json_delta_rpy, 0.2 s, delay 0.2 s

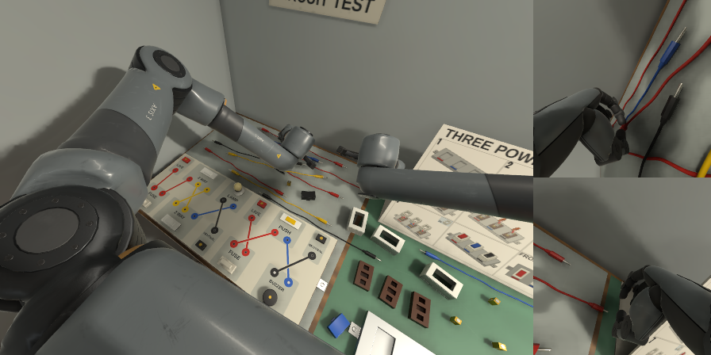R 607 -92 884, -5 -19 -98, 92 -38 3, 10, tips 17 28 107, 26 64 109, 6 44 75, -13 40 67. L 656 256 844, 4 58 -82, -100 -3 -8, 0, tips 16 -35 107, 25 -55 109, 6 -44 66, -13 -42 58. Base. Head 28 52. Camera 133 35 1388, 53 29 -79, 47 -88 -1

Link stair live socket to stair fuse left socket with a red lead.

{"left": {"position": {"x": 0.8, "y": -1.3, "z": 8.4}, "rotation": {"roll": -6.8, "pitch": 2.5, "yaw": 0.3}, "middle": {"middle_x": 0.0, "middle_y": -1.0, "middle_z": -0.8}, "ring": {"ring_x": -0.1, "ring_y": -0.9, "ring_z": 0.5}}}
